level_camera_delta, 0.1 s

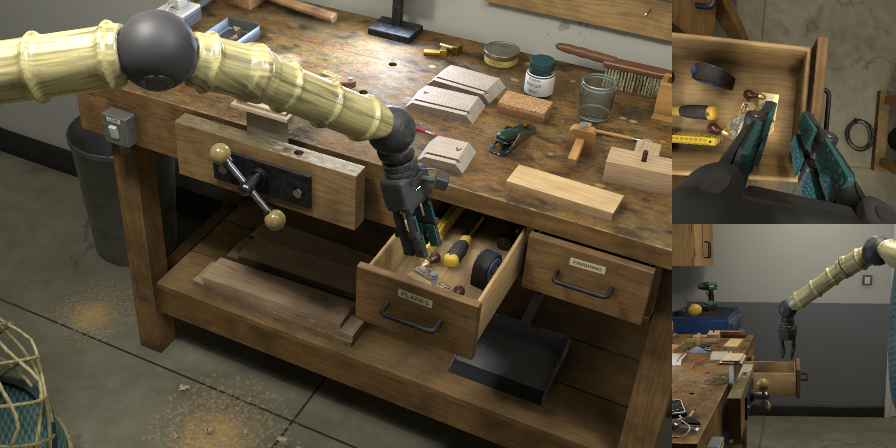R 168 1120 1464, 28 95 -16, -63 5 -77, 30. Camera 2025, 1 59 80, 100 -1 0

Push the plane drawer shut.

R483500453505491499488
